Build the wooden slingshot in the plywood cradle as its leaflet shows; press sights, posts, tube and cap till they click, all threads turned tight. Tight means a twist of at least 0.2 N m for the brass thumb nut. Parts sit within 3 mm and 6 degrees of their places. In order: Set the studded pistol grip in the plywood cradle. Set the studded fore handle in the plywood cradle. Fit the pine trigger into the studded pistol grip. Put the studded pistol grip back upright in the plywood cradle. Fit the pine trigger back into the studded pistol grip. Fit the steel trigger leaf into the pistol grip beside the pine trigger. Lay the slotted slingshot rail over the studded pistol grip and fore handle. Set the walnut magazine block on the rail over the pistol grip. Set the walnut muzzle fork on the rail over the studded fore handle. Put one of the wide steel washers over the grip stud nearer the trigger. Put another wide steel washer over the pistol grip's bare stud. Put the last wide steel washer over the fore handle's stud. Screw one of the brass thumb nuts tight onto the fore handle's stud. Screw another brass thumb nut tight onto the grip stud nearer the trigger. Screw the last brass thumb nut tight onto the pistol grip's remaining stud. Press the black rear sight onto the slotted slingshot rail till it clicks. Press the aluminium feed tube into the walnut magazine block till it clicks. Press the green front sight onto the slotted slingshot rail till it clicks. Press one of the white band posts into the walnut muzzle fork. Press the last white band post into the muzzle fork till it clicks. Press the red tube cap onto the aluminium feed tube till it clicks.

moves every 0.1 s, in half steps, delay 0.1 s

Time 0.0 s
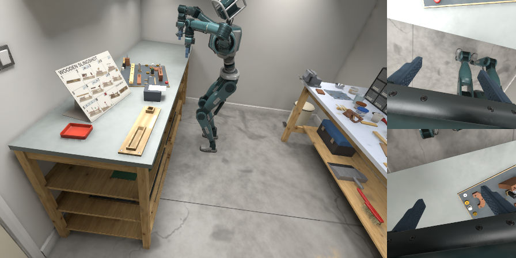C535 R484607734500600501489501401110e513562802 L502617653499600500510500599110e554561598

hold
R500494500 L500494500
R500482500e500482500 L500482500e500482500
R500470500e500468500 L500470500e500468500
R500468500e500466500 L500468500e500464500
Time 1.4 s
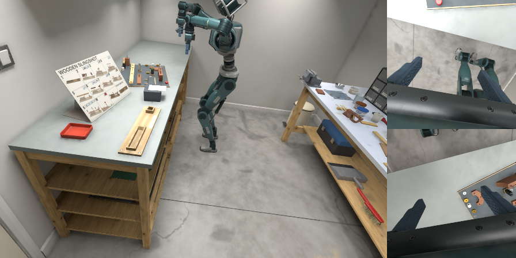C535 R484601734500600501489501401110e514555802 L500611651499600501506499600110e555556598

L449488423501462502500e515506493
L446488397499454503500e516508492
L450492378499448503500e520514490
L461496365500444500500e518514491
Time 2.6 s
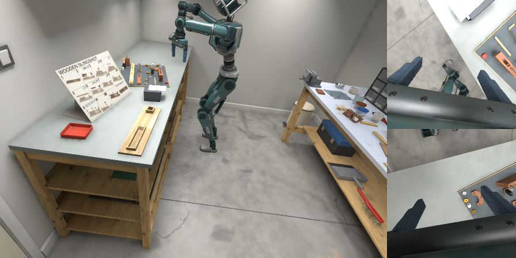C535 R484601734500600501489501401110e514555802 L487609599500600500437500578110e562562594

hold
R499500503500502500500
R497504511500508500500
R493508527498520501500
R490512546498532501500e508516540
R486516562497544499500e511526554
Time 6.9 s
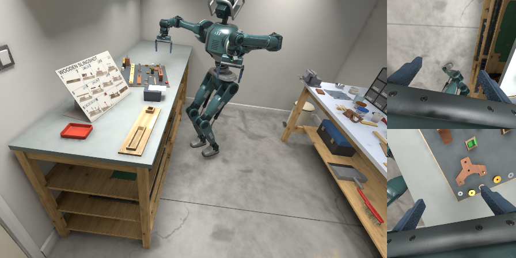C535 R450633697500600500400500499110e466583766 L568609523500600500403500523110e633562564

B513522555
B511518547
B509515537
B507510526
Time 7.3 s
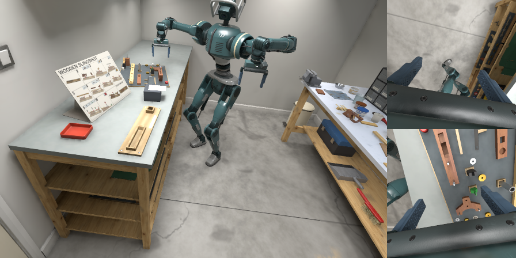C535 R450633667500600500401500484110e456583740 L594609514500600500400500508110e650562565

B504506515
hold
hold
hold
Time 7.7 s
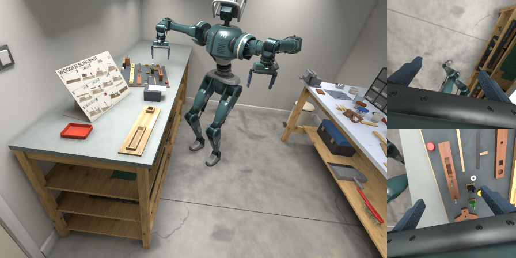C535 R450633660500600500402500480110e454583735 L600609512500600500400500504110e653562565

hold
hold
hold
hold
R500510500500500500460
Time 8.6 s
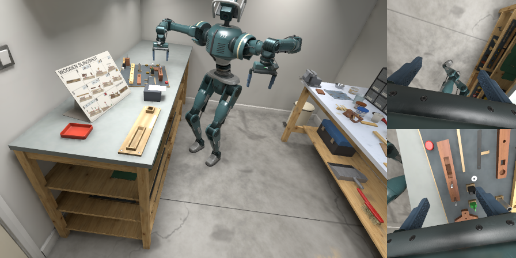C535 R450640660500600500402500480082e454585735 L600609512500600500400500504110e653562565

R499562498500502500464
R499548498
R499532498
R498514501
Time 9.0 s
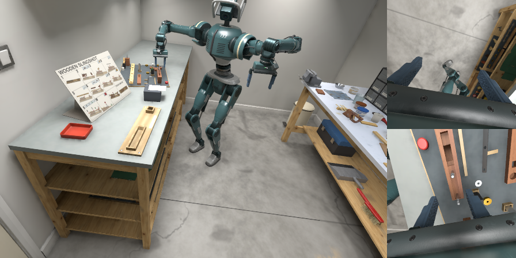C535 R450651660500600500402500481046e454588734 L600609512500600500400500504110e653562565

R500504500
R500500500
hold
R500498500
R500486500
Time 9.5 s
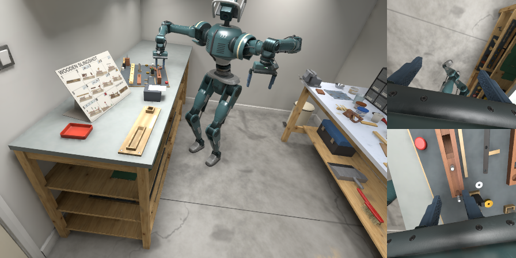C535 R450652660500600500402500481042e454588734 L600609512500600500400500504110e653562565

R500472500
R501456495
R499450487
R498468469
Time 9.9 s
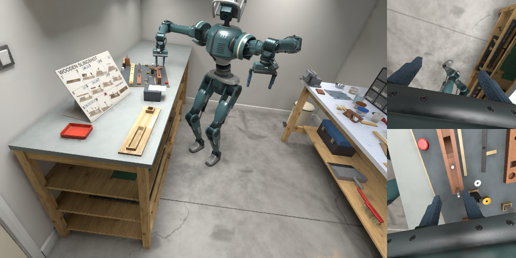C535 R450645659500600500402500481042e454586734 L600609512500600500400500504110e653562565

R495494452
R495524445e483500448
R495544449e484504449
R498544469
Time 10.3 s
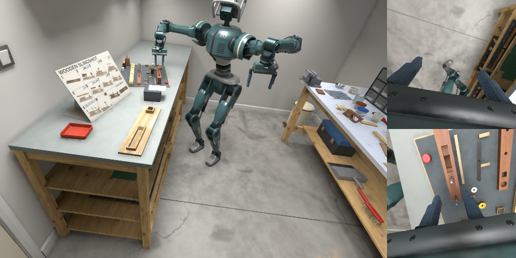C535 R449646649500600500402500481042e450586723 L600609512500600500400500504110e653562565

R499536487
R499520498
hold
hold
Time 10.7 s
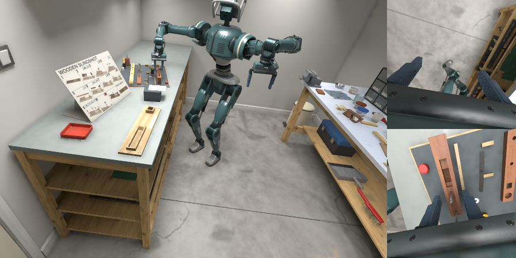C535 R448652647500600500402500481042e450588721 L600609512500600500400500504110e653562565

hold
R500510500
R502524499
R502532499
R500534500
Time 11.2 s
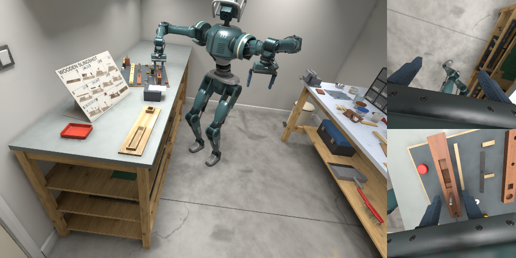C535 R449656646500600500402500481042e449589721 L600609512500600500400500504110e653562565

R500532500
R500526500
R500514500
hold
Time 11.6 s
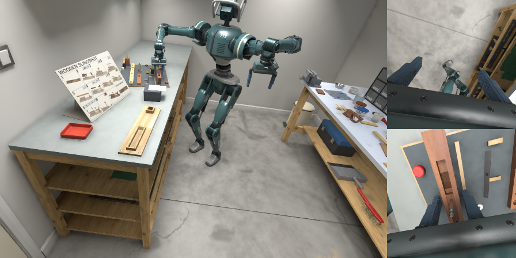C535 R448661646500600500402500481042e449591720 L600609512500600500400500504110e653562565

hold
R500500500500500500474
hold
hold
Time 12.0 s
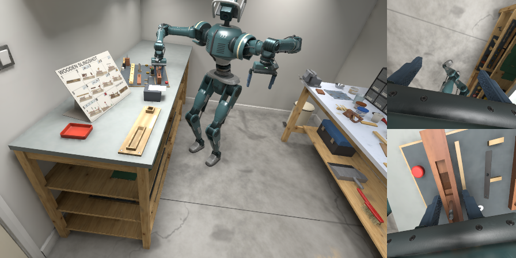C535 R449662647500600500402500481035e449591720 L600609512500600500400500504110e653562565

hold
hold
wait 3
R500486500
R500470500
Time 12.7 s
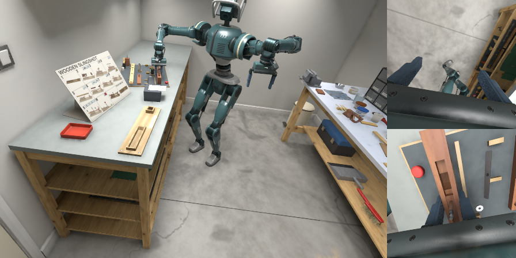C535 R449662647500600500402500481028e449591720 L600609512500600500400500504110e653562565

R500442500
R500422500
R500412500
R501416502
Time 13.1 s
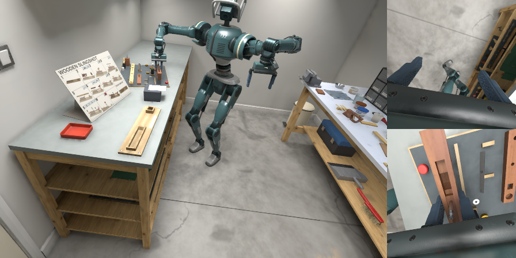C535 R448649646500600500402500481028e450586722 L600609512500600500400500504110e653562565

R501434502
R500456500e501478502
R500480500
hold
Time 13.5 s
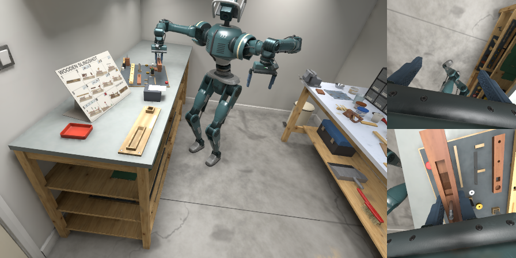C535 R448636647499600500402499481028e450582722 L600609512500600500400500504110e653562565

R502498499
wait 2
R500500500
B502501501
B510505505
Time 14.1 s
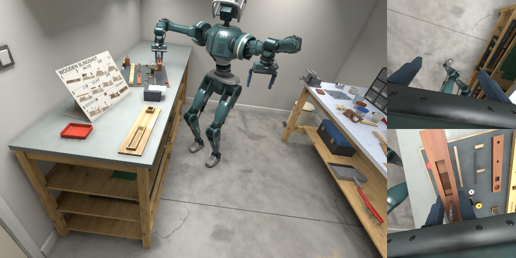C535 R449636646500600500402500481028e450582722 L600609512500600500400500504110e653562565

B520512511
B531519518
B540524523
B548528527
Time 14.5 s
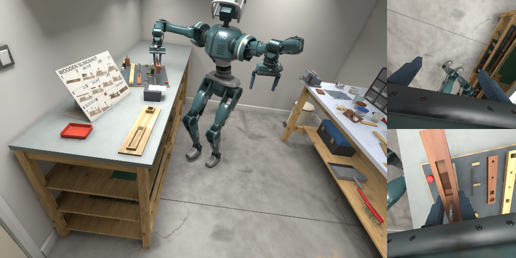C535 R446636627500600500403500476028e444582703 L604609500500600500400500499110e654562555

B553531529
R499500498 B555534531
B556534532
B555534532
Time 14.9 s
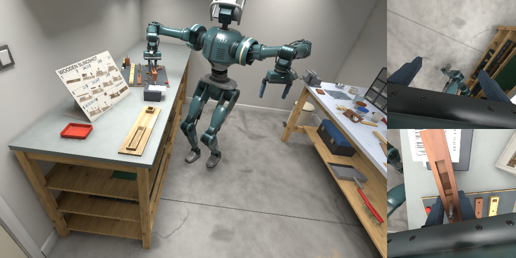C535 R444636590500600500405500468028e434582664 L612609477500600500401500490110e657562537

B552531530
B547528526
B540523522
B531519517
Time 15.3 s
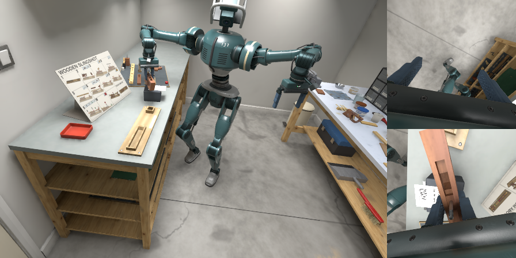C535 R444636556500600500408500460028e429582630 L621610458500600500402500482110e661562521

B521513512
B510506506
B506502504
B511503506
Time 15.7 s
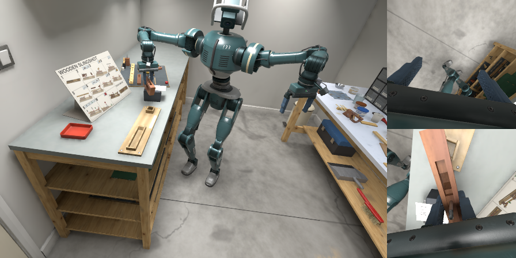C535 R445636547500600500409500458028e428582620 L624609453500600500402500480110e663562517

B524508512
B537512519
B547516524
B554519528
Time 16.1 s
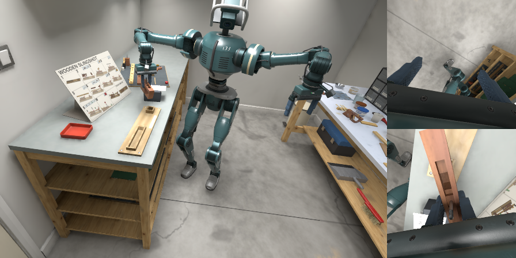C535 R444636527500600500412500453028e424582599 L628609442500600500403500475110e663562508

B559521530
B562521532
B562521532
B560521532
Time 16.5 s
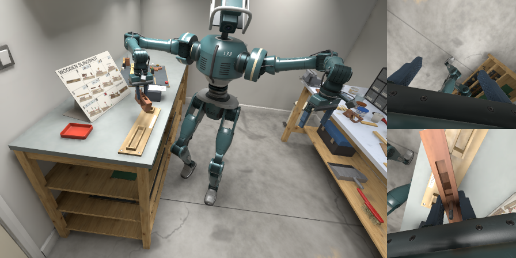C535 R445636490500600500416500445028e418582560 L636609422500600500406500466110e665562491

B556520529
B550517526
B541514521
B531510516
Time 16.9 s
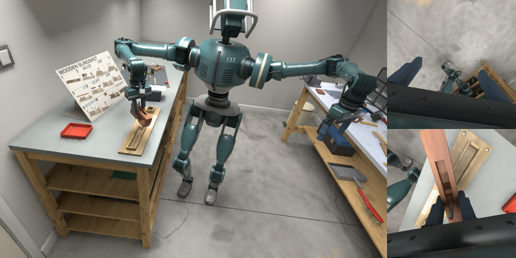C535 R449636458500600500421500439028e416582527 L645610406500600500409500459110e668562477

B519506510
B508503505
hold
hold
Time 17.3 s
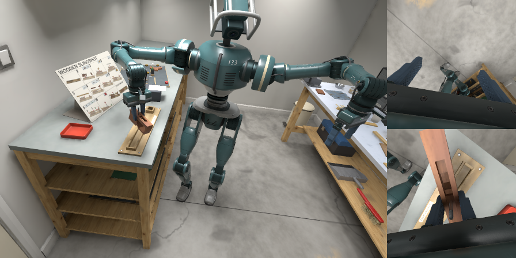C535 R451636451500600500422500438028e417582519 L647609403500600500410500457110e669562474

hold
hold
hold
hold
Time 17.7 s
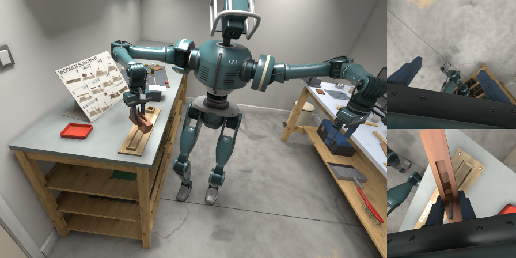C535 R450636452500600500422500438028e417582519 L647609403500600500410500457110e669562474

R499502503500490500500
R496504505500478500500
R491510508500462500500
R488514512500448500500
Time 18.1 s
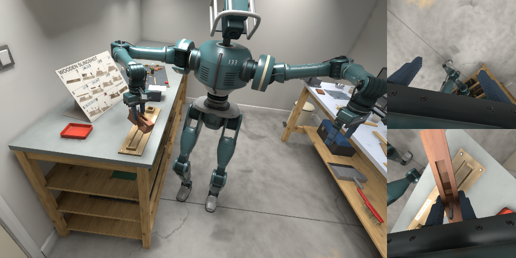C535 R450637453500600500433500426028e416583520 L647609403500600500410500457110e669562474

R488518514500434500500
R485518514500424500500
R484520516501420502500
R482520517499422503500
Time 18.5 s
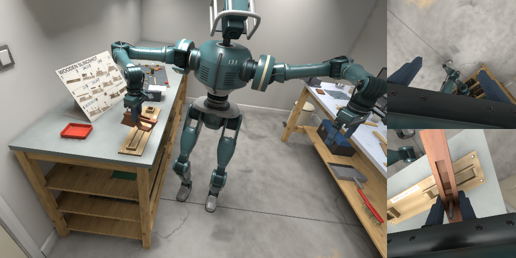C535 R447641456500600500479500402028e415585524 L647609403500600500410500457110e669562474

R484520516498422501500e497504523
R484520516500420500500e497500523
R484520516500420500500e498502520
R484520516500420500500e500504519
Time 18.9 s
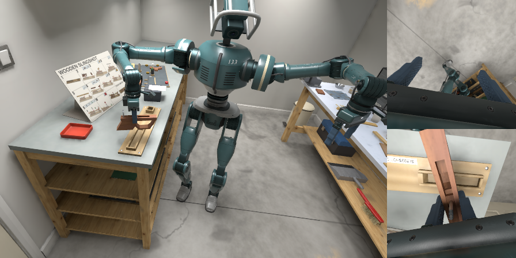C535 R443646459500600500536500407028e415586529 L647609403500600500410500457110e669562474

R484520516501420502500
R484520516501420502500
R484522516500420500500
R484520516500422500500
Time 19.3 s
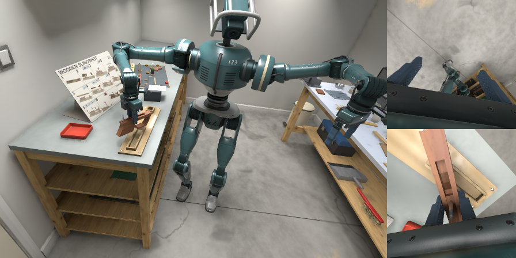C535 R440651463500600500582500442028e414587533 L647609403500600500410500457110e669562474

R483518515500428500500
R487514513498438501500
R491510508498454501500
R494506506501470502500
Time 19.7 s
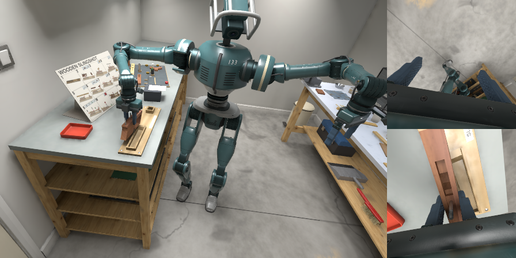C535 R437654465500600499599500484028e414588537 L647609403500600500410500457110e669562474

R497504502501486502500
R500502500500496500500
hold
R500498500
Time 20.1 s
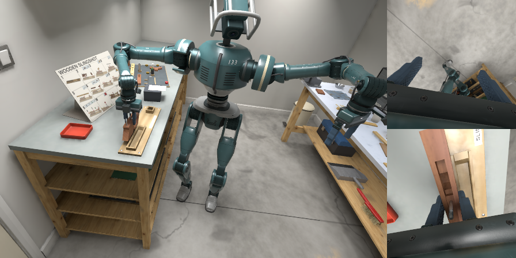C535 R437655466500600500599500490028e414589537 L647609403500600500410500457110e669562474

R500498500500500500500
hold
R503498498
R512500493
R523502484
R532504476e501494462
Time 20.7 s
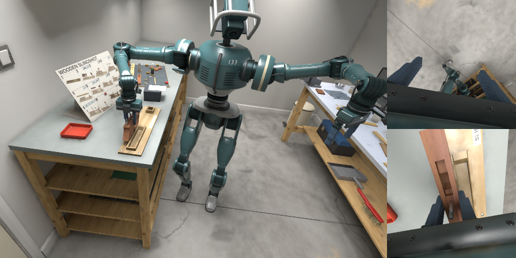C535 R438655465500600500600500490028e414589534 L647609403500600500410500457110e669562474

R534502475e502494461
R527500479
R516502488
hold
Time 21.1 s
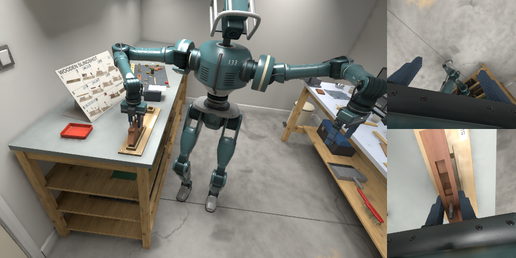C535 R444655460499600500600501490028e415588528 L647609403500600500410500457110e669562474

R502500499
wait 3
R500500500
R500504500
R500506500
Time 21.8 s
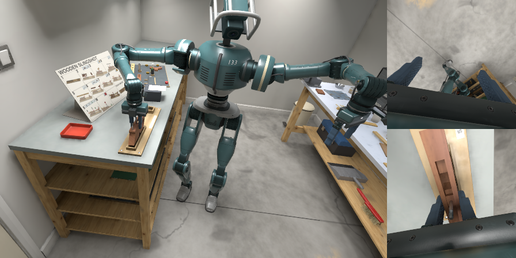C535 R445656460500600500600500490028e415588528 L647609403500600500410500457110e669562474

R500508500
R500510500
R500510500
R500510500
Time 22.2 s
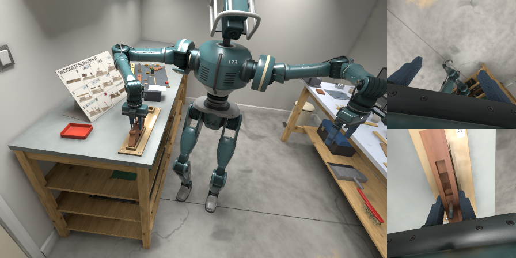C535 R445658460500600500600500490028e415589527 L647609403500600500410500457110e669562474

R500510500
R499510498
R500510496
R501510497
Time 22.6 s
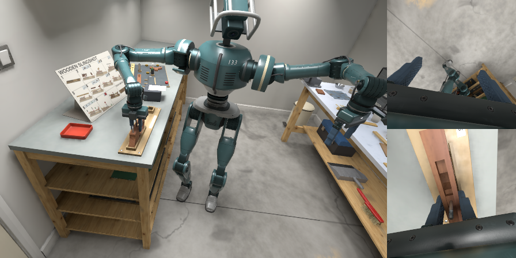C535 R445660459500600500600500490028e415590527 L647609403500600500410500457110e669562474

R499508498
R500500500
hold
hold
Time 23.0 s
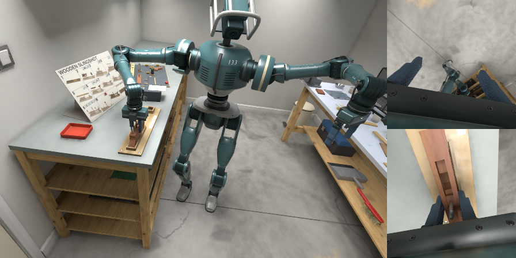C535 R445661459500600500600500490028e415590526 L647609403500600500410500457110e669562474

hold
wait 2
R500498500500500500510
R498500501
hold
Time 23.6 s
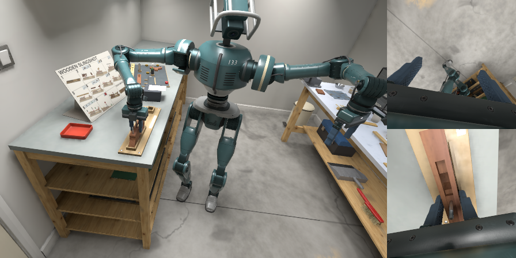C535 R445661459500600500600500490038e415590526 L647609403500600500410500457110e669562474

hold
hold
R501494502
R501484502
R500466500
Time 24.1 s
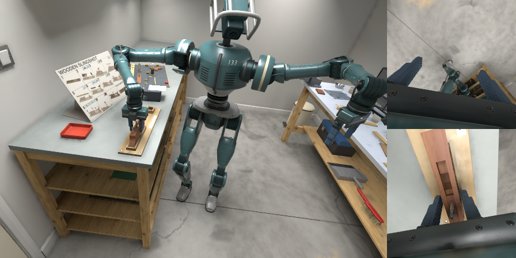C535 R445659459500600500600500490038e415590527 L647609403500600500410500457110e669562474

R500448500
R502436499
R503434501
R500446500
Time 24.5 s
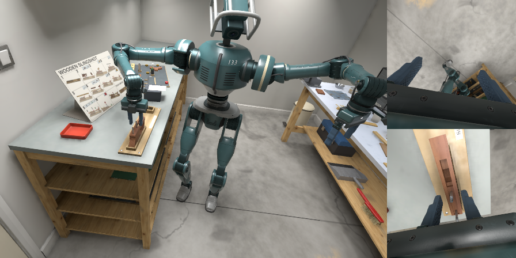C535 R445647459500600500600500490038e415586528 L647609403500600500410500457110e669562474

R498462501
R500480500
R500492500
hold
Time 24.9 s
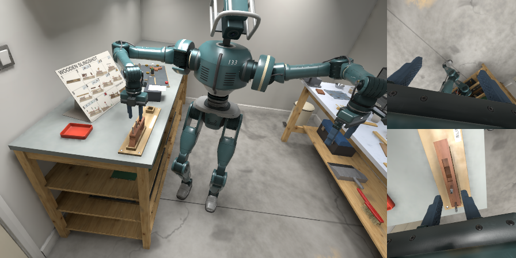C535 R445642459500600500599500490038e415585528 L647609403500600500410500457110e669562474

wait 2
B496499499
B486496495
B472492490
B459488485
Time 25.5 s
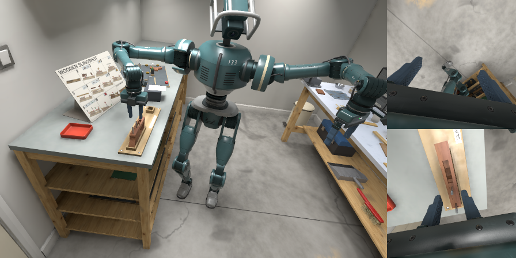C535 R445642463500600500599500489038e415585536 L646610405500600500409500458110e669562478

B449485482
B443484480
R501500502500498500500 B440483479
B441483479
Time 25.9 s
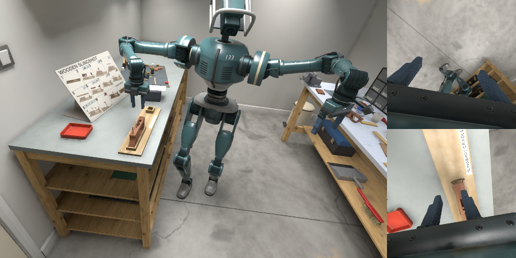C535 R442642493500600500599500484038e417585568 L641609424500600500407500463110e667562496

R500500500 B446485481
B454487484
B465490487
B479494492
